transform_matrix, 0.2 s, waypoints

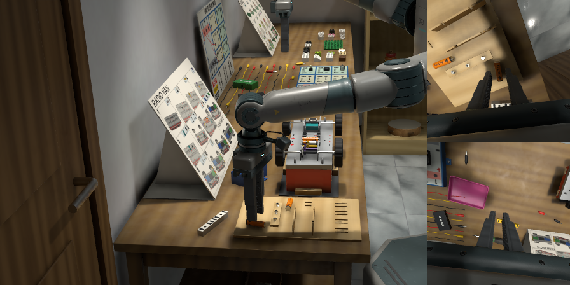R 488 -324 268, 0 0 -100, 35 94 0, 16. L 777 402 47, 0 0 -100, 60 80 0, 31. Base. Camera 1076 1739 760, -14 -92 -36, -98 18 -6
right matrix: -0.936 0.352 -0.002 0.488 0.352 0.936 -0.001 -0.324 0.002 -0.002 -1.000 0.268; gripper: 0.016
left matrix: -0.801 0.599 -0.003 0.777 0.599 0.801 -0.002 0.402 0.002 -0.004 -1.000 0.047; gripper: 0.031
base: 0.000 0.000 0.000

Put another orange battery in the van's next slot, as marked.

right matrix: -0.935 0.355 -0.001 0.488 0.355 0.935 0.000 -0.325 0.001 0.000 -1.000 0.268
left matrix: -0.796 0.606 0.003 0.778 0.606 0.796 -0.005 0.401 -0.005 -0.002 -1.000 0.025
base: 0.000 -0.001 0.001
